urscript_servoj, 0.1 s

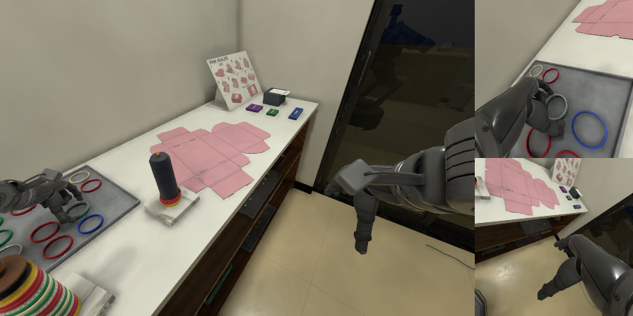R joints 98 55 -53 139 78 -107 74, 391 -194 978, 0 0 -100, 100 0 0, 96, tips 15 -12 123, 21 106 124, 4 106 125, -13 107 122, -28 104 102. L joints 75 82 -67 102 66 -55 50, 529 459 821, 6 -16 -98, -93 -36 0, 43, tips 15 -10 120, 14 -90 123, 6 -44 66, -10 -43 57, -22 -41 52. Torso joints 172. Base. Camera 176 0 1266, 80 0 -60, 0 -100 0
servoj([1.7122, 0.9654, -0.9318, 2.4190, 1.3568, -1.8761, 1.2996]) # right
rq_move(0) # right
set_thumb([0.015, -0.012, 0.123]) # right
set_index([0.021, 0.106, 0.124]) # right
set_middle([0.004, 0.106, 0.125]) # right
set_ring([-0.013, 0.107, 0.122]) # right
set_little([-0.028, 0.104, 0.102]) # right
servoj([1.3021, 1.4321, -1.1682, 1.7727, 1.1563, -0.9615, 0.8723]) # left
rq_move(142) # left
set_thumb([0.015, -0.010, 0.120]) # left
set_index([0.014, -0.090, 0.123]) # left
set_middle([0.006, -0.044, 0.066]) # left
set_ring([-0.010, -0.043, 0.057]) # left
set_little([-0.022, -0.041, 0.052]) # left
set_torso([0.172])
set_base([0.000, 0.000, 0.0000])

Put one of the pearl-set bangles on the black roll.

servoj([1.7129, 0.9654, -0.9312, 2.4190, 1.3577, -1.8766, 1.2998]) # right
servoj([1.3015, 1.4318, -1.1685, 1.7724, 1.1560, -0.9603, 0.8728]) # left
rq_move(70) # left
set_thumb([0.015, 0.011, 0.123]) # left
set_index([0.015, -0.105, 0.124]) # left
set_middle([0.006, -0.043, 0.074]) # left
set_ring([-0.010, -0.041, 0.064]) # left
set_little([-0.021, -0.039, 0.058]) # left
set_base([0.000, 0.000, -0.0003])
